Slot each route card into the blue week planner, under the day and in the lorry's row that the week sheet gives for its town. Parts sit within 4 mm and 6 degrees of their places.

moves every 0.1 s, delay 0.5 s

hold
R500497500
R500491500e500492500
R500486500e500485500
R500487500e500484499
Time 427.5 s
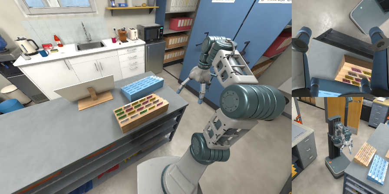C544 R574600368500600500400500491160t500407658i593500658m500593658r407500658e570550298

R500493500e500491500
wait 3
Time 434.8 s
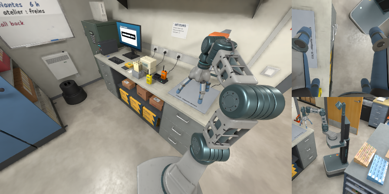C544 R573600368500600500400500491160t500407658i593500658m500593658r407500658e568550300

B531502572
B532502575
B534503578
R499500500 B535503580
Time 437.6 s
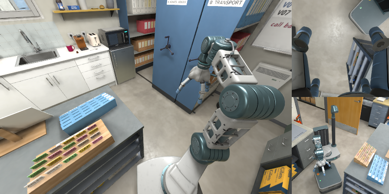C544 R573600368500600500400500491160t500407658i593500658m500593658r407500658e568550300

R501500499 B522502546
B520502544
B519502540
B517501536
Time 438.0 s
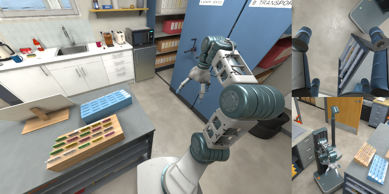C544 R573600368500600500400500491160t500407658i593500658m500593658r407500658e569550299

B515501531
R501499499 B514501529
B512501527
B510501522
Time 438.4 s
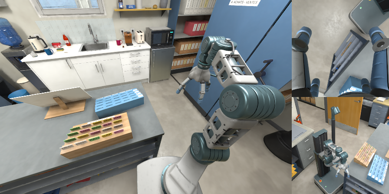C544 R573600368500600500400500491160t500407658i593500658m500593658r407500658e569550299

B508501518
B507501515
R501500500 B505501512
B502501508
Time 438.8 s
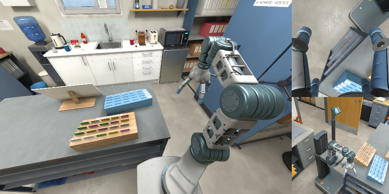C544 R574600368500600500400500491160t500407658i593500658m500593658r407500658e569550298

hold
hold
hold
hold
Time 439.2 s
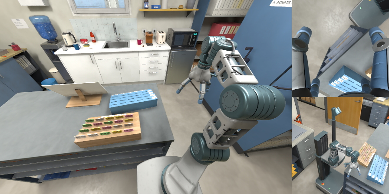C544 R574600368500600500400500491160t500407658i593500658m500593658r407500658e570550298

hold
hold
hold
hold
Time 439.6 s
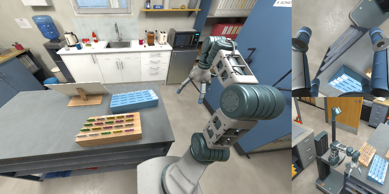C544 R574600368500600500400500491160t500407658i593500658m500593658r407500658e570550298

R500500501 B500500500
R498499507501498500500
R492498522504494500500
R483497543509489499500
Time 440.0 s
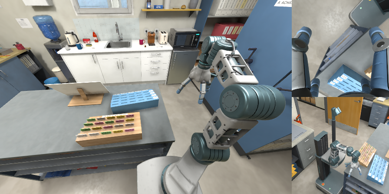C544 R574600368500600500400500491160t500407658i593500658m500593658r407500658e570550297

R472496564513483498500
R459494581517477498500
R445492593520473499500
R430490598523470499500e468514558
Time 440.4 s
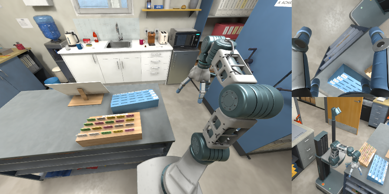C544 R572600372500600502401500488160t500407658i593500658m500593658r407500658e569550300

R415488597526467500500e460516558
R399487591527465500500e455521555
R392487578527465501500e454525550
R391487562527467502500e454526543
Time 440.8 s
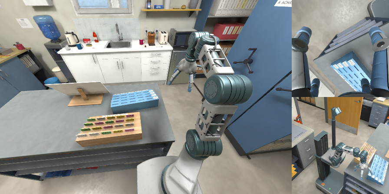C544 R557597404498597524409508459160t500407658i593500658m500593658r407500658e563554319

R392488545525469503500e455528534
R400489529523472503500e459526527
R415491517519476504500e464524520
R434493508515481504500e472520515
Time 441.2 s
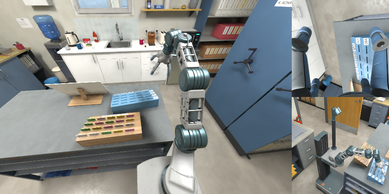C544 R517593441480584550438529427160t500407658i593500658m500593658r407500658e545563344

R453495503510487503500e481516508
R474497501506493502500e490509505
hold
R499499500
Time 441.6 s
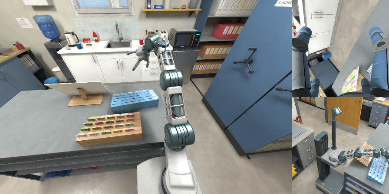C544 R476589455454566560468551420160t500407658i593500658m500593658r407500658e528574356

hold
hold
Rt500502500i498500500m500498500r502500500e501493495
R500501499t500512500i488500500m500488500r512500500
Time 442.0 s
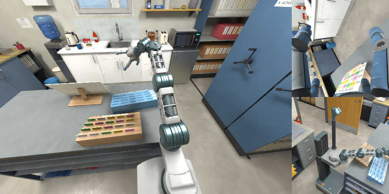C544 R463588455445558560477558422160t500407658i593500658m500593658r407500658e523579359

R500501498
Rt500511500i489500500m500489500r511500500
Rt500511499i490500499m500490499r510500499
Rt500511500i489500500m500489500r511500500
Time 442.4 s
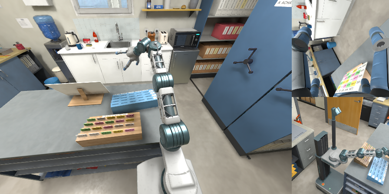C544 R463587455445558560476558422160t500407658i593500658m500593658r407500658e523578358

Rt500511500i489500500m500489500r511500500
Rt500512500i489500500m500489500r511500500
R497501498499501500500t500512500i489500500m500489500r511500500
R491504494495503502500t500511500i489500500m500489500r511500500
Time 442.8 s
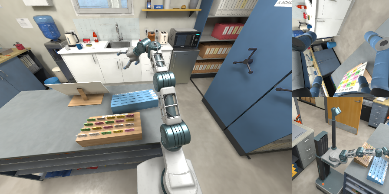C544 R463588455445558560476558422138t500422658i579500658m500579658r421500658e523575356

R483507488490506505500t500512500i489500500m500489500r511500500
R475511481485509508500t500512500i489500500m500489500r511500500
R469516473480512509500t500512500i488500500m500488500r512500500e479489485
R463521464476515510500t500512500i488500500m500488500r512500500e474487481
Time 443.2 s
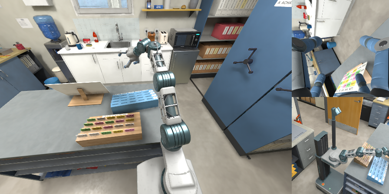C544 R462588455445559560476558422110t500437658i566500658m500566658r434500658e523574356

R459525456473519510500t500512500i488500500m500488500r512500500e472485477
R459528447470523509500t500513500i487500500m500487500r513500500e472484473
R461530438468526507500t500513500i487500500m500487500r513500500e472483469
R463533429467528505500t500513500i487500500m500487500r513500500e473483466
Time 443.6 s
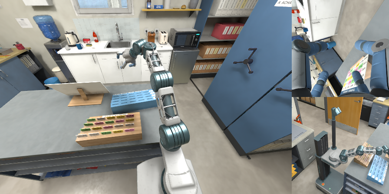C544 R453593447446565554461538416082t500452658i553500658m500553658r447500658e517572352

R468535423467531503500t500513500i487500500m500487500r513500500e474484463
R476536418468534500500t500506500i487500500m500487500r513500500e477485461
R485536414470535497500t500502499i494500499m500494499r506500499e481486459
R493534414473535495500t500509496i488500495m500488495r512500495
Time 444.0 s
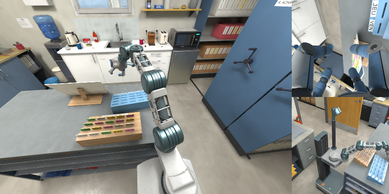C544 R436604426451577540433496426052t500467658i538500658m500538658r462500658e506564340

R501532416477535492500t500502500i495500500m500495500r505500500
R508529421480534490500t500507497i488500495m500488495r512500495
R513526427484532489500t500512494i479500489m500479489r521500489
R517523436488528489500t500499501i501500501m500501501r499500501e496494469
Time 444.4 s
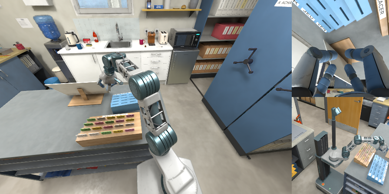C544 R426620391464591522408470474028t500478658i525500658m500524658r475500658e497558324

R518519445491525490500t500493504i508500505m500508505r492500505
R517515455493521491500i509500505m500509505r491500505
R516511466495516492500
R512507478497511494500t500499500
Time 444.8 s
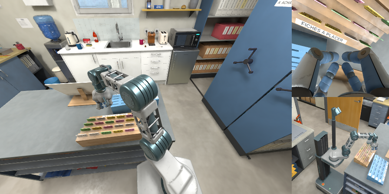C544 R428632358483598508406481528006t500487654i512500653m500512653r488500653e495553308

R506504488499506496500
R502501495
R501500499
hold
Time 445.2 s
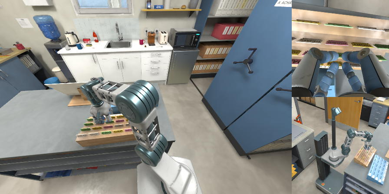C544 R436639338497600501418497557020t500480658i519500657m500519657r481500657e495551298

hold
R499501501
R499505501499500500500
R499510500499499501500
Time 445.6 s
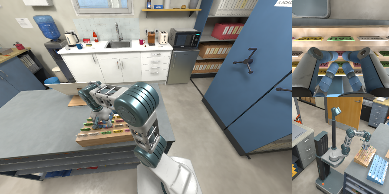C544 R438640334500600501421500562021t500480657i520500657m500520658r480500657e495551297

R500515500
R500516500t500505500i495500500m500495500r505500500
R500512500
R500508500t500505500i495500500m500495500
R501504500t500505500i495500500m500495500r505500500
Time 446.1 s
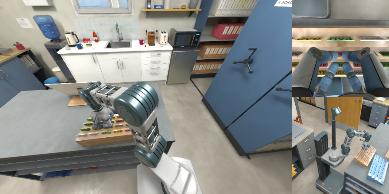C544 R437642334500600500421500561021t500480657i520500657m500520658r480500657e494551298

R500502500t500505500i495500500m500495500r505500500
R500501500t500505500i495500500m500495500r505500500
R500499500t500501499i498500499m500498499r502500499
R500494500t500503498i495500497m500495497r505500497
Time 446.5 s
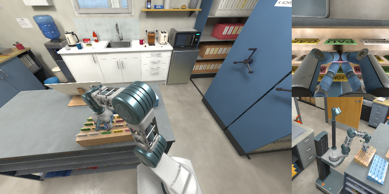C544 R437648335499600500421500561012t500485657i515500657m500516658r485500657e492552299

R500486500
R500473500
R501463501
R500462509
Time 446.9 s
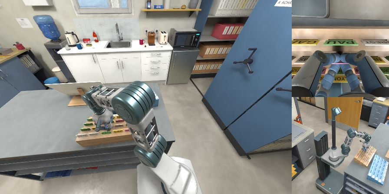C544 R437648335499600500421500561006t500488658i513500658m500513659r487500658e492552299

R499468519501500500500
R499479534503499501500
R499489546504498502500
R498497553505498503500
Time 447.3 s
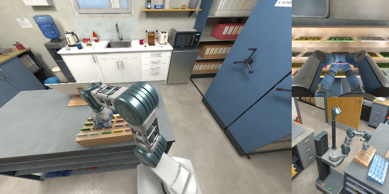C544 R437638335499600500421499561005t500488658i512500657m500512658r488500657e495551297

R498502555505498503500
R498504555505498503500
R498505555506498504500
R498506555506498504500
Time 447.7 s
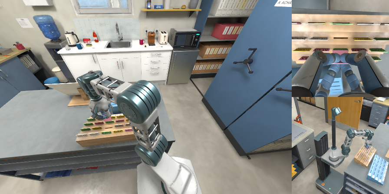C544 R437628348498600503420496559005t500488658i512500657m500512658r488500657e495552302

R497505554506498504500
R497505554506499503500
R498506554506499504500
R498508554506498504500
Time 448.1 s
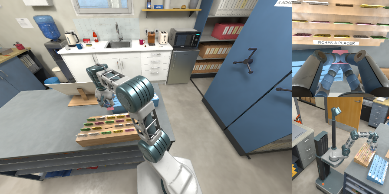C544 R436629371493599509418489557005t500488658i512500657m500512658r488500657e491556314

R498510554505498504500
R497516548
R497522539502499501500
R498522524
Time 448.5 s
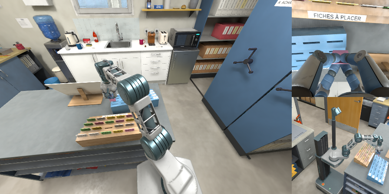C544 R435631393488598517418481554005t500488658i512500657m500512658r488500657e488562327

R499517511
R499508503
hold
hold
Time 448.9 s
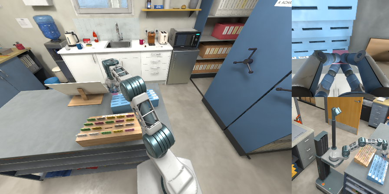C544 R434638413485597520417477551005t500488658i512500657m500512658r488500657e485575341

R500500499
hold
hold
R499503500
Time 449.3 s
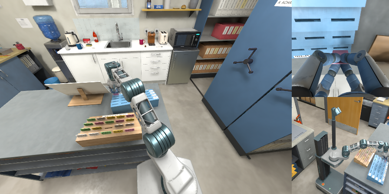C544 R434642416485597521417476551005t500488658i512500657m500512658r488500657e485578343

R498506500
R498507500
R499505500i496499498m500496498r503499498
R500506500r503499498
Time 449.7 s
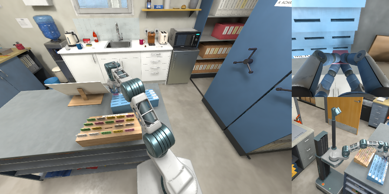C544 R434642416485597521417476551005t500488658i512500657m500512658r488500657e485577343

R500508500i497499498m500497498
R498507503i497499498r504499498
R495503506
R495503507
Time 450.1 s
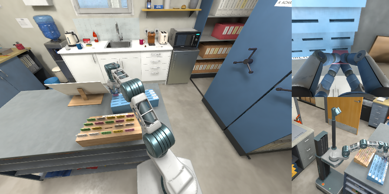C544 R433645416485597521417476551005t500488658i512500657m500512658r488500657e484578343

R496507505
R497511504
R498514503501500501500
R499516502
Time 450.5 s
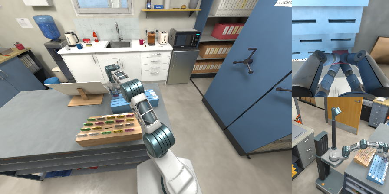C544 R432647417485597521417476551006t500488657i512500657m500513657r487500657e483580344

R500514501
R500508500
hold
R500500500
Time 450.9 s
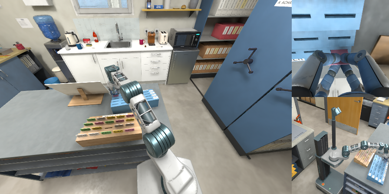C544 R431652419485596521417476551006t500488657i512500657m500513657r487500657e482584346

R500500500
hold
Rt500501499i498500499m500498499r502500499
R500499500t500501500i499500500m500499500r501500500
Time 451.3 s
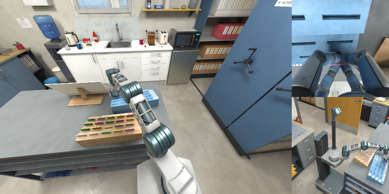C544 R431655419484596522417475551006t500488657i512500657m500513657r487500657e482584346

R500498500t500498500i502500500m500502500r498500500
Rt500496500i505500500m500504500r496500500
R500495500t500492500i507500500m500507500r493500500
R500490500t500492500i507500500r493500500
R499484497t500496500i504500500r496500500
R498479490499500499500i501500500m500501500r499500500
R494478477498501499500
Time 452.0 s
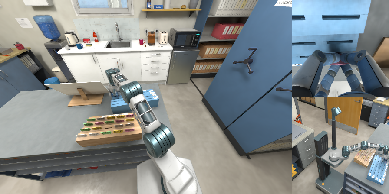C544 R431655419484596522417475551008t500487658i513500657m500514658r486500658e482584346

R490480464497501498500
R487485454497501498500
R486490449496501497500
R487493448496502497500
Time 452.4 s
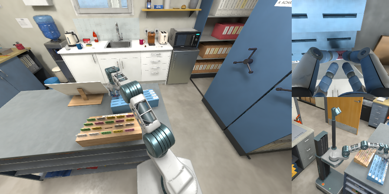C544 R430650418484596522417475551022t500479657i520500657m500520658r480500657e482582345

R486494448496502497500
R486494448496502497500e492484470
R486494448496501497500e492487471
R486494449496501498500e493489473
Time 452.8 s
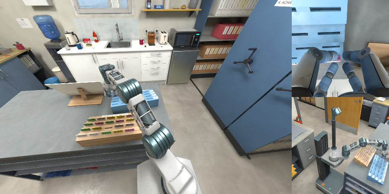C544 R426643403487597518418479553021t500480657i520500657m500520658r480500657e480572334

R486494449496502498500e494491475
R486493449496502497500
R486494448496501497500
R486494448495501497500
